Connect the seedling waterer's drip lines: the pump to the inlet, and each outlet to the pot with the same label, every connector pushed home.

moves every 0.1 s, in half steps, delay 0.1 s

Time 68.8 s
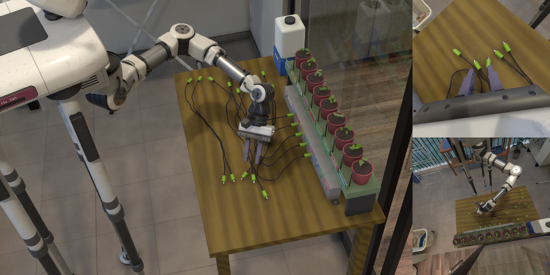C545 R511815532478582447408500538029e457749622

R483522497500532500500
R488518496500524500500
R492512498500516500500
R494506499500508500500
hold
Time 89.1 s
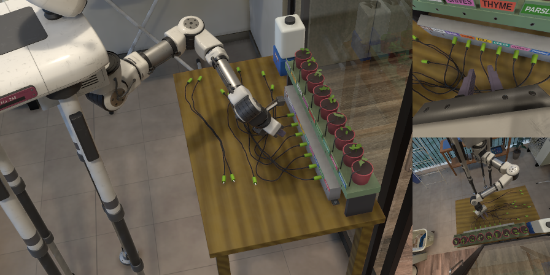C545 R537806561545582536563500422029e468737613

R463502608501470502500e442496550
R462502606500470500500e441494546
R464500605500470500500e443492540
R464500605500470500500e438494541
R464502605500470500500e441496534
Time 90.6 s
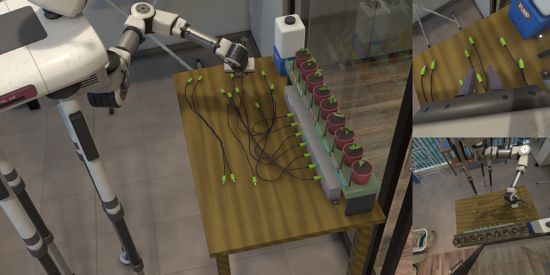C545 R507808645504582557600500493029e424735639

R474544577500476500500e492524503
R481544558500480500500
R486536538500486500500
R493522519500492500500
R498510508
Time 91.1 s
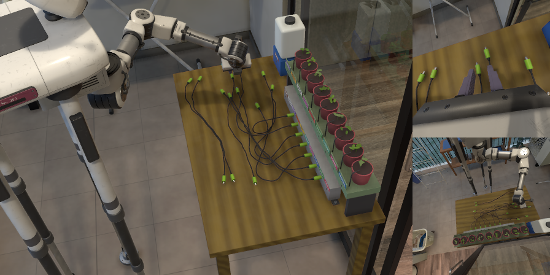C545 R502819661493582557599500512029e421742639

hold
hold
R499500498
R497502499
R494508502
R491518501500498500500
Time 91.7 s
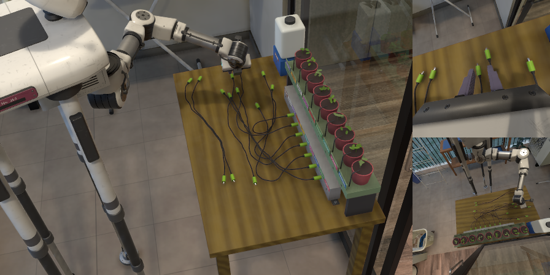C545 R501819662492582557599500513029e421743639

R488528503
R488530503499498498500
R492524503
R496518501
R498514501
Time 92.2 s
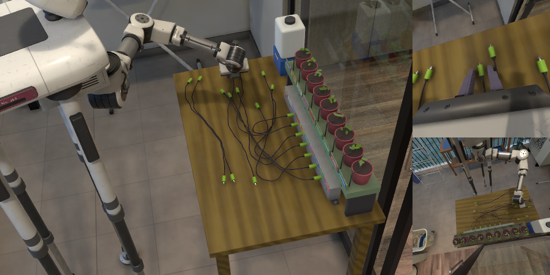C545 R499825662492582557599500514029e420747640

R500510500e506500498
hold
hold
hold
R500502500500500500472
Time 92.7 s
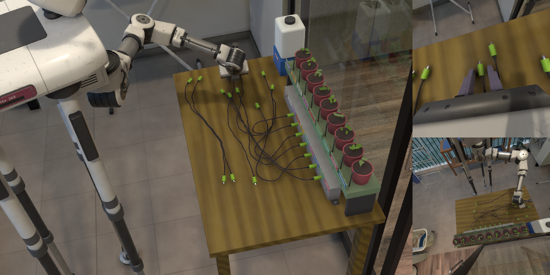C545 R499827662492582557599500514029e420747639

hold
hold
hold
hold
hold
hold
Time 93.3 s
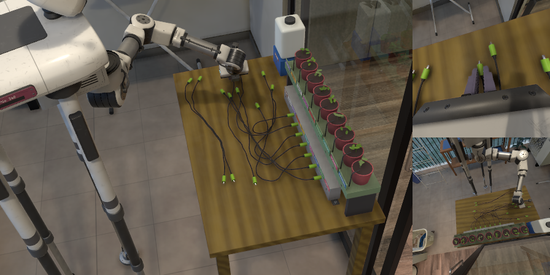C545 R499827662492582557599500514012e420747639

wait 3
R500482500500502500500
R500460500500506500500
R499428496500514500500
R496410483500520500500e467438505
R494406461500524500500e463432503
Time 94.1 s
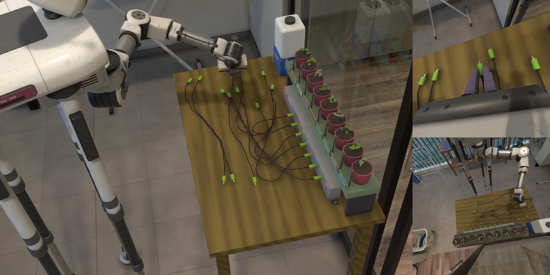C545 R499817661496582557600500507012e417743640

R493416438500524500500e468440499
R487440415500524500500e479458497
R486464399500524500500e484470498
R485484390500526500500e496484498
R486496387500526500500e508492497
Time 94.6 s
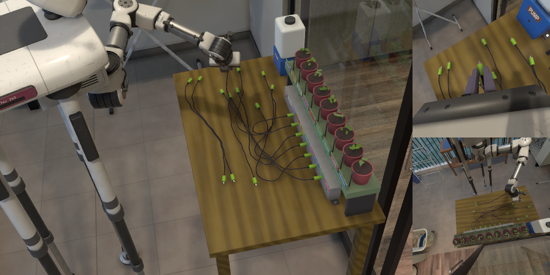C545 R496800641510582557599499484012e410729640

R487500386500524500500e518494498
R490500387498524501500e531498496
R495500386498526501500e543500493
R503502385500526500500e559506492
R515504387500526500500e575512487
